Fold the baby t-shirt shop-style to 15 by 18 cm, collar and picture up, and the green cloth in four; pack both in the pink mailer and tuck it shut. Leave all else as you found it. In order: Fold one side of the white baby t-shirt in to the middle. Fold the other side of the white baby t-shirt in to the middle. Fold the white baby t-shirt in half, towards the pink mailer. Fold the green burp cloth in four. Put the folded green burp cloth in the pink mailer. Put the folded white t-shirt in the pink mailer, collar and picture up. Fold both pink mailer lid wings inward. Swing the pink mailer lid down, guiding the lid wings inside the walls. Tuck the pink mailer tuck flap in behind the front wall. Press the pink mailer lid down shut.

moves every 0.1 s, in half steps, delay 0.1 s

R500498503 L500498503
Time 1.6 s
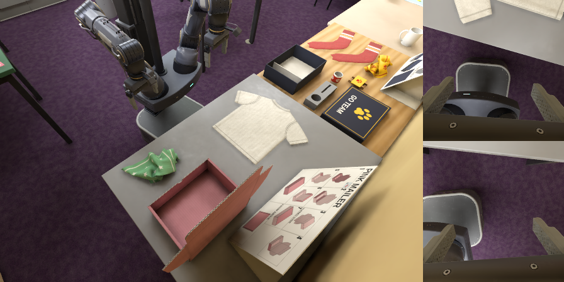C556 R435675420500600500439500420110e384618480 L510653460500600500439500420110e494625530

R500496503 L500496503
R500488503e500490500 L500488503e500490500
R500476503e500478500 L500478503e501476501
R500466503e500466500 L500466503e500464503
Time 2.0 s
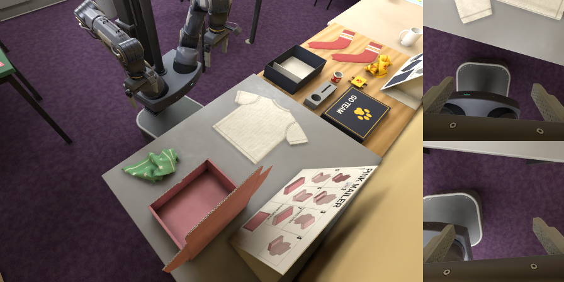C556 R435674420500600500439500420110e384618480 L510652460500600500439500420110e494625530

R499458501e500458500 L500458503e500458500
R499450501e500456500 L499448501e500458497
R500442503e500454500 L499442501e498458493
R500444503e500456500 L500446503e500458494
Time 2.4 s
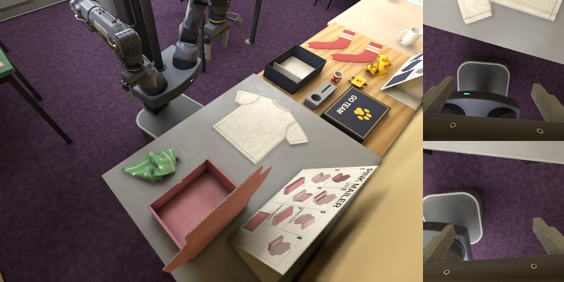C556 R435665420500600500439500420110e384610480 L510643460500600500439500420110e494617530

R500450503e500456500 L499452504e500456500
R500456503e500456500 L499456504e500456500
R500454503e500456500 L500452503e500456500
R500458503e500456500 L500456503e500456500
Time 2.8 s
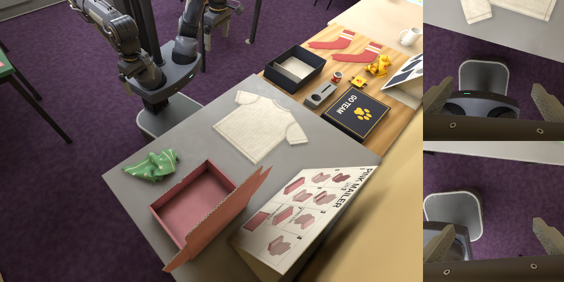C556 R435655420500600500439500420110e384600479 L510633460500600500439500420110e494608529

R500456503e500456500 L500456503e501456501
R500452503e500454500 L500454503e500454500
R500452503e500456500 L500452503e500456500
R499454501e500454500 L500456503e499454501
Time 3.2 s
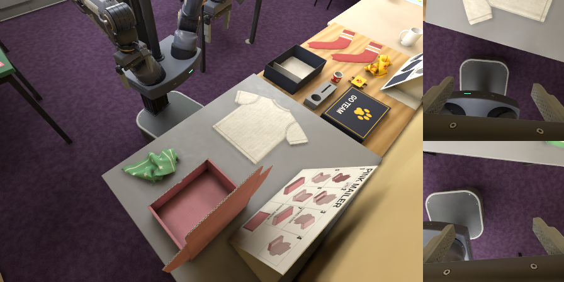C556 R435645420500600500439500420110e384591479 L510623460500600500440500420110e494599529

R497458503e500456500 L499458504e500456503
R500456503e500456500 L499456504e500456500
R500454503e500456500 L500454503e500456500
R500454503e500454500 L500454503e500456500
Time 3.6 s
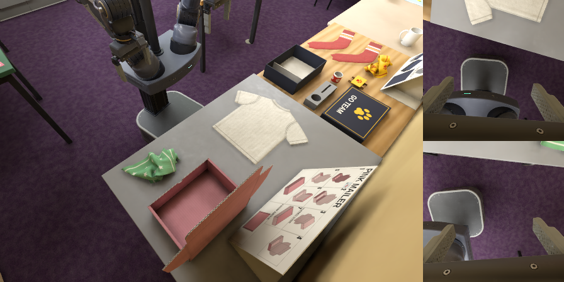C556 R435637420500600500439500420110e384582480 L510615460500600500439500420110e494590529

R500454503e500454500 L500454503e500456500
R500454503e500456500 L500454503e500456500
R500452503e500456500 L500452503e500456500
R499456504e500456500 L500456503e501456501
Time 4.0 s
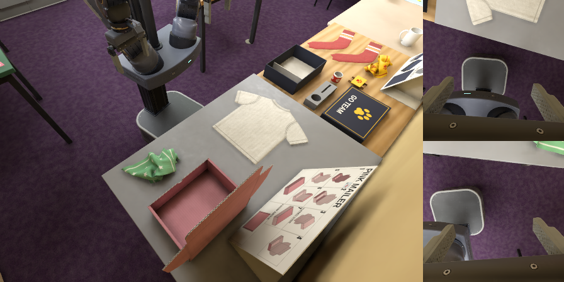C556 R435627420500600500439500420110e384573479 L510605460500600500439500420110e494580529

R499462504e501454501 L499462504e502452507
R500474503e501462501 L499474504e500458508
R500484503e500478500 L499484504e500476506
hold
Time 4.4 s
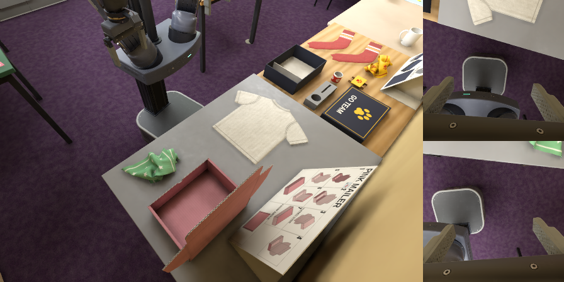C556 R435621420500600500439500420110e384564480 L510599460500600500440500420110e494571530

L500498503
hold
hold
B501499500
B506495496
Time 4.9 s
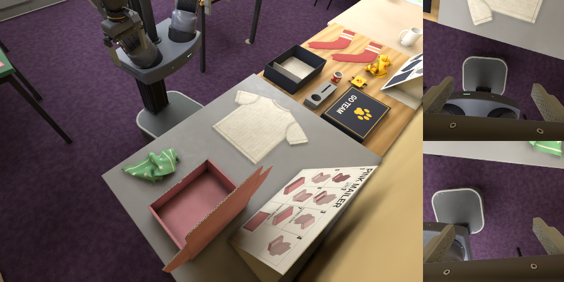C556 R435621420500600500439500420110e384563480 L510598460500600500439500420110e494570530

B516487488
B528477479
B539468473
B544463469
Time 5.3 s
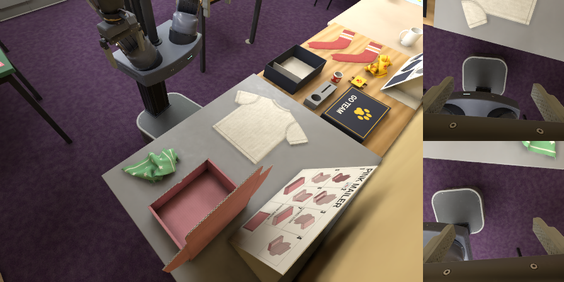C556 R433620414500600500437500422110e384563474 L509598451500600500437500422110e496570521

B547461466
B547461466
B543465469
B534471476
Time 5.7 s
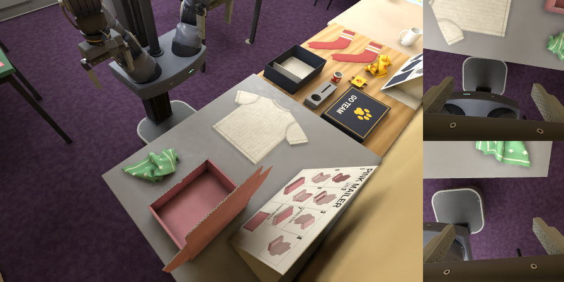C556 R427621389500600500430500429110e384563454 L506598419500600500430500429110e499570491

B524480483
B513489491
hold
hold
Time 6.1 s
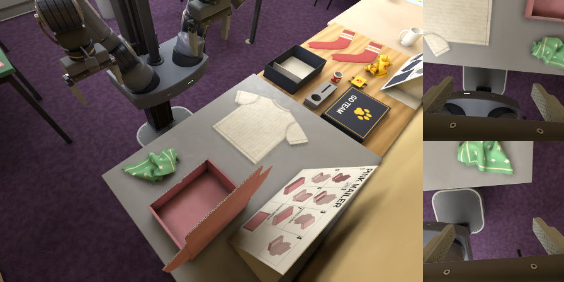C556 R421621375500600500426500432110e382563444 L502598401500600501426500432110e499570474

hold
hold
R507502501500490500495 L503504503500510500495
R514502508500478500491 L507506513500522500491
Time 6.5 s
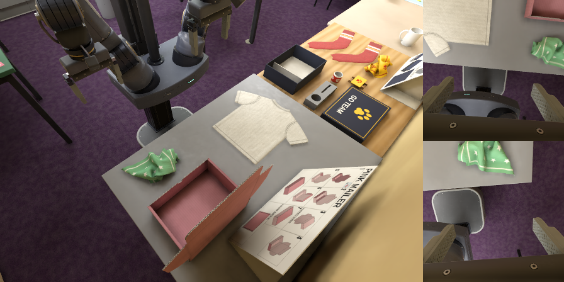C556 R422620376500600500426500432110e382563443 L503598402500600500426500432110e499570474

R527504515500472500500 L513510524500526500500
R536508518500474500490 L519516529500526500486
R550514521500474500500 L527524538500526500500
R560516525499474499496 L533530543500526500496
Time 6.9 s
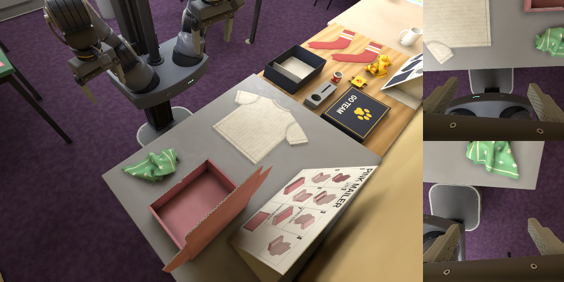C556 R427622378500600501439500421096e382563442 L505601405500600501416500445096e502568479

R570520529499472499500 L537536550500528500500
R574522533500474500495 L539540555500528500495
R581526534500474500500 L543544559500526500500
R588528536500474500496 L546548562500526500496
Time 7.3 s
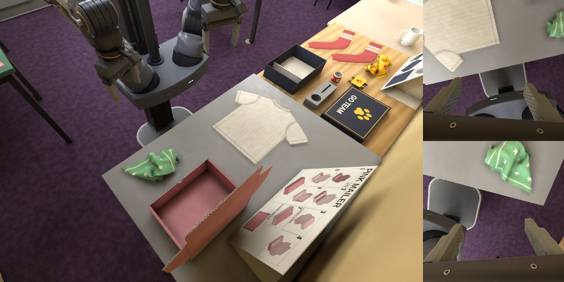C556 R440626383500600500455500411087e384563437 L512608414500600501407500463087e507564491

R590530534500474500500 L548550563500526500500
R592532537500472500495 L548554566500526500495
R592534537499474499500 L548556566500526500500
R592536537500474497496 L546558564500526500496
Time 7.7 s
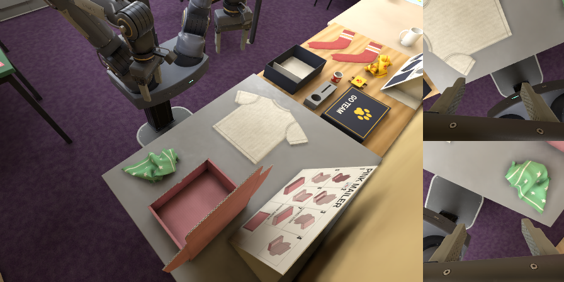C556 R458633390499600500472500404078e391563428 L522619427500600500402500480078e511562504

R591538536501474499500 L546560564500528500500
R587536534500474500495 L543560562500526500495
R584538531499474499500 L540560559500526500500
R580538530500472497496 L538560556500526500496
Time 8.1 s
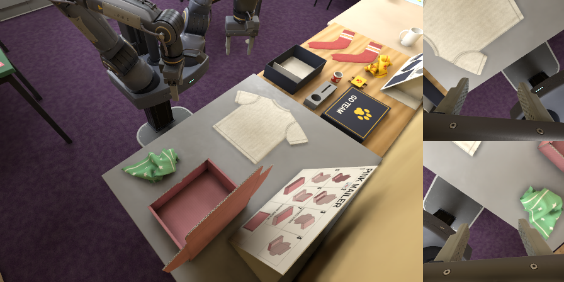C556 R477640397499600500491500400069e404564418 L531632439500600500400500500069e513562515

R570540526501472499500 L532558550500528500500
R561540523500474500495 L528558546500528500495
R551538519499474499500 L520556536500526500500
R543538516500474497496 L516554529499524499496
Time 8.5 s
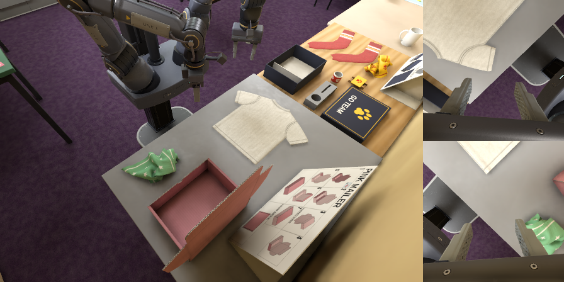C556 R492649402499600500510500401060e418566411 L538644450499600500402499519060e514562520

R533542512501478499500 L510554524499522499500
R528546511500480500496 L507556521500520500496
R524552507499482499500 L504560518501518499500
R524558507499482499497 L504566518501518499497
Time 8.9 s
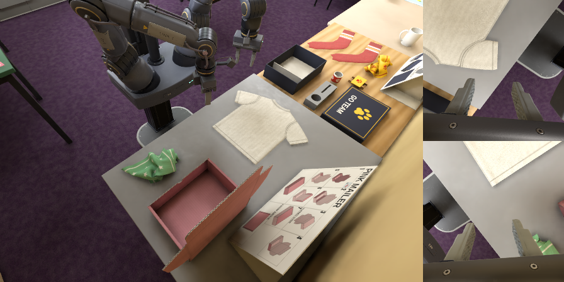C556 R500658405499600500526501404052e428570407 L541656455499600500406500535052e515563520

R524566507500482500500 L503572520500518500500
R523568508500482500496 L504574518500518500496
R521570507500482500500 L504574518500518500500
R521572507499482499496 L503574517499518499496
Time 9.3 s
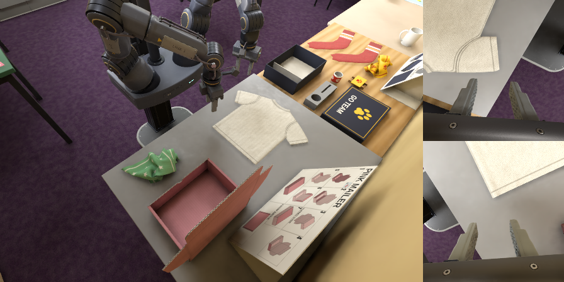C556 R505671406499600500539500408045e437575403 L543671459500600500411499546045e519564516

R520570505500482497500 L502572516499518499500
R516566507501482499497 L500566514500518500497
R514564505500482500500 L502562513500518500500
R513556504500482500496 L500556511500518500496
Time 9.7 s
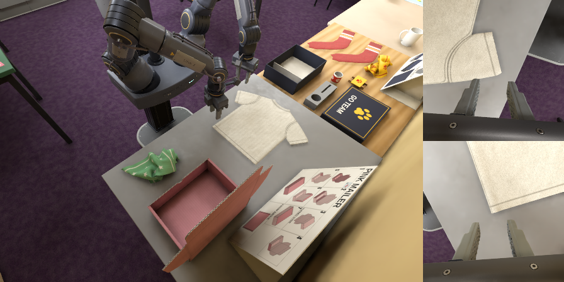C556 R510686407500600500550500414038e446581400 L543686462500600500418500558038e525567509

R510548504499482499500 L499548510500518500500
R509538503499482499496 L500538508500518500496
R506530503500482500500 L500528506499518499500
R501518501500482500500 L499516504499518499500
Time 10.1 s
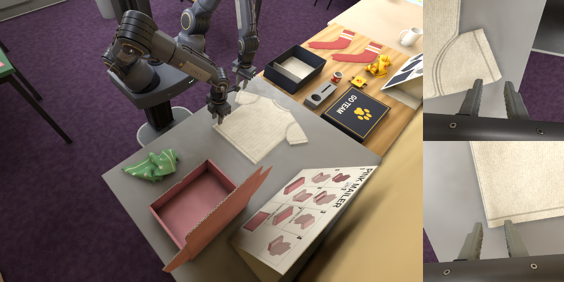C556 R512696408500600500561500421030e453587398 L544696464499600500427499568030e530571503

R499506501 L499506501
R499500501 L499500501500504500500
hold
hold
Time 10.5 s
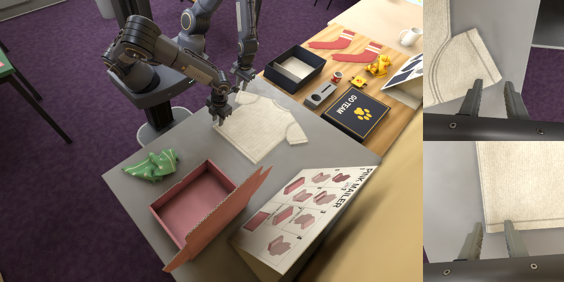C556 R513699408500600500567500426030e454589397 L544699464500600500433500574030e532572502

hold
hold
R497498503 L497498500
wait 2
R497498500 L497498503
hold
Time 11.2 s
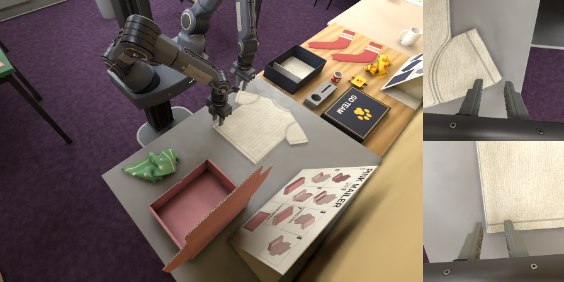C556 R513699408500600500567500426030e454589397 L544699464500600500432500574030e532572502

L499498501
R499502501 L499502499
R499506501 L497506500
R499514501 L497514500
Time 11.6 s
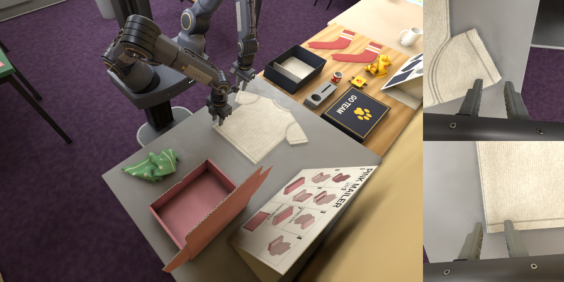C556 R513699408500600500567500426030e454589397 L544699464500600500432500574030e532572502

R497522500 L496520501
R497524500 L496524501
R497520500 L497522500
R499516501 L497516500
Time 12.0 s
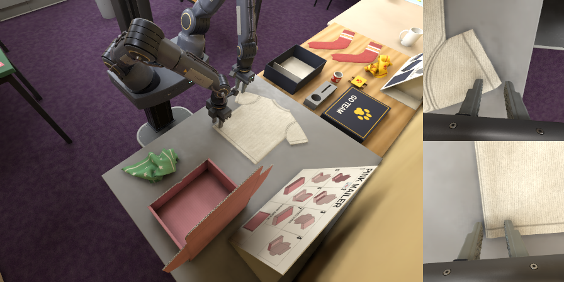C556 R513703408500600500567500426030e456591397 L543703464500600500432500574030e534574498

R499512501 L497510500
R499506501 L497506500
R499504501 L497506500
R497504500
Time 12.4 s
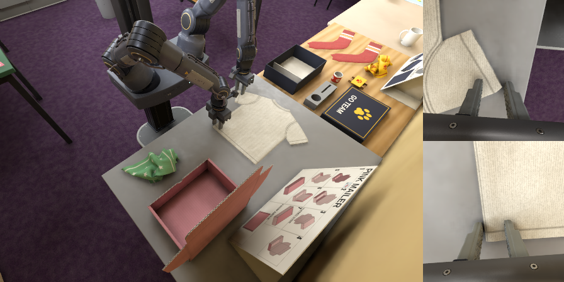C556 R513706408500600500567500426030e457592397 L543706464500600500432500574030e535576496

L499504501
R499504501
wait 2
R499504499501500501495 L499504501501500501496
R499502499501500501490 L500502500501500501492
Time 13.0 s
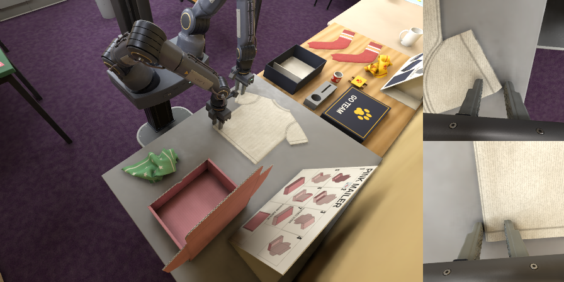C556 R513706408500600499567500426030e458592397 L543706464500600500432500574030e535576496

R500502500500500500490
R501502499500500500490 L500502497500500500492
R500502497
R500502497501500501491 L501502499500500500495
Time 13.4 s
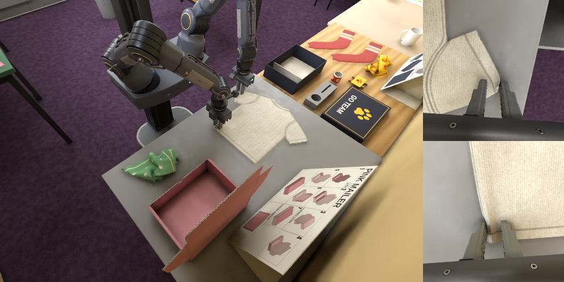C556 R513706408500600499567500426021e458593397 L543706464500600500432500574018e535576496

R500502497 L501502499
R501502496500500500490 L501502499501500501497
L501502499
R501502496 L501502499500500500497
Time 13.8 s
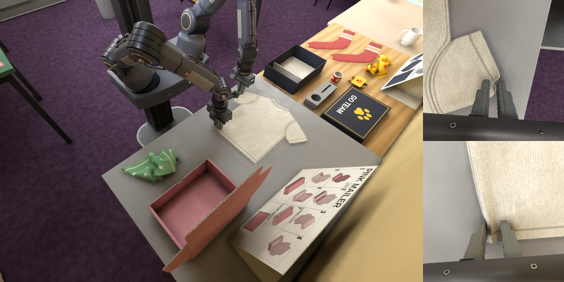C556 R514706407500600500567500426016e458593396 L544706463500600500432500574010e535576496

R500502497500500500497 L501502499
R501502499500500500495 L501502499500500500495
R501502499 L503502497
hold
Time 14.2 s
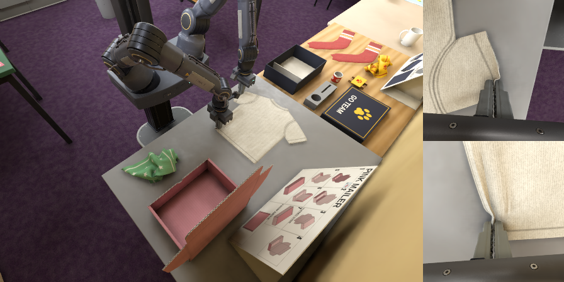C556 R514706407500600500567500426003e458593396 L545706462500600500433500574002e535576496

R500502497
R499502499 L500502500
hold
hold
hold
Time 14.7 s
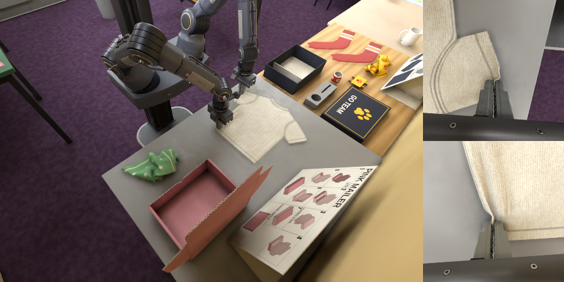C556 R514706406500600500567500426003e458594396 L545706462500600500433500574002e536577495

R500500500 L501496499
R500498500 L501490496
R501494499 L506480491
R500488497 L508470489
R501484496 L514462486
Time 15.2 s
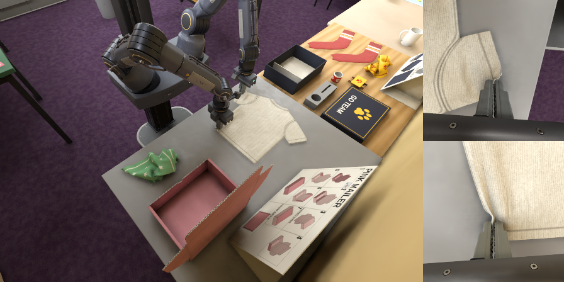C556 R515705406500600500567500426003e458594396 L545704461500600500432500574002e535576497

R501484496 L514460483
R504486496 L515462481
R504486496e494504492 L515466481
R503488494503500503500e496510487 L517468480501500501500
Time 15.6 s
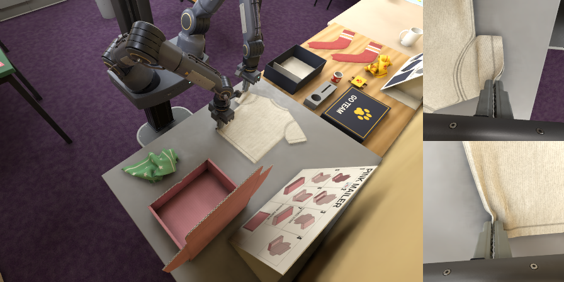C556 R516702405500600500567500426003e457593396 L549696458500600500432500574002e534574501

R503490494507500504500 L518472479504500501500
R506492494509500506500 L522472474506500503500
R507490493507500507500 L524472473504500504500
R507492490507500507500 L526472470504500504500
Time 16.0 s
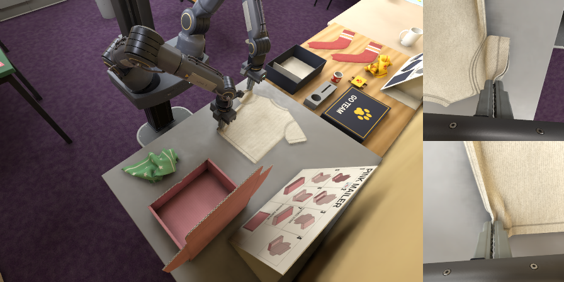C556 R517700404497600503567504426003e456595393 L553690453498600502432497574002e534574501

R507492490507500507500 L528474469504500504500
R507492490507500507500 L526478467504500504500e508514472
R507494490507500507500 L529482467503500503500
R508496489509500506500 L529486467503500503500
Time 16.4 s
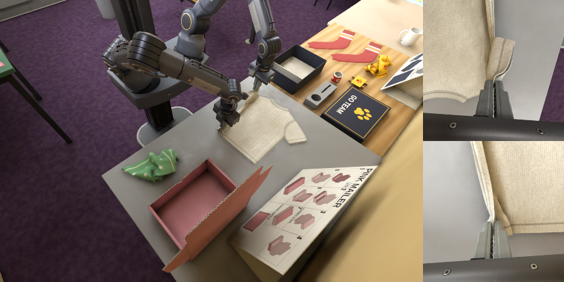C556 R519699402492599509567512427003e457598392 L559685446495600505433493574002e536576498

R508496489507500507500 L528490469504500504500
R508498491507500507500 L528498469507500504500
R508500491509500508500 L529506467507500504500
R508502489510500510500 L531514466506500506500
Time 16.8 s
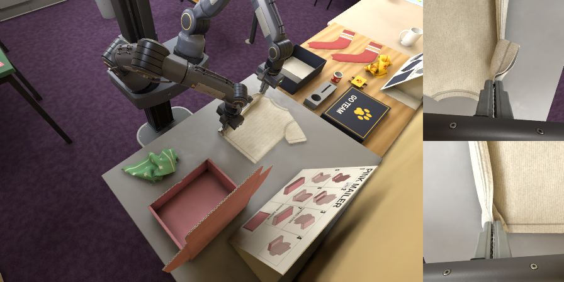C556 R521698399487598514566519427003e460602391 L566683440492599509433488573002e539580491

R508502489510500510500 L532518464507500507500
R510504490510500510500 L532524464507500507500
R508506491511500508500 L529526464507500507500
R507504490511500508500 L528526469506500506500
